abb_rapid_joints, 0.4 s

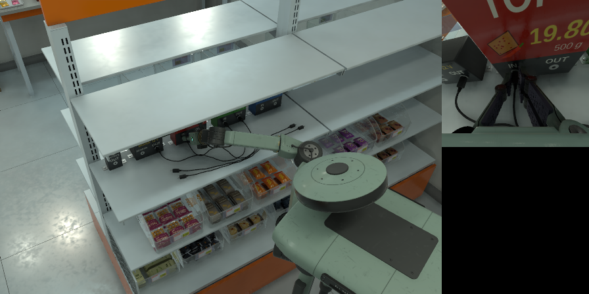R joints 70 108 -79 105 -113 60 71, 874 -150 52, 80 -13 -58, -30 -93 -21, 12. Torso joints 599. Base. Camera -132 809 1251, 48 -57 -67, -76 -65 1
MoveAbsJ [70.2,108.0,-78.8,104.6,-112.5,60.0,71.3], vmax, fine, tool0;
g_MoveTo 11.7;
Set_torso [599.2];
Set_base [0.0,0.0,0.0];

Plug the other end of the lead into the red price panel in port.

MoveAbsJ [69.8,107.8,-79.3,104.1,-113.4,59.6,71.2], vmax, fine, tool0;
g_MoveTo 0.0;
Set_base [0.2,0.0,0.0];
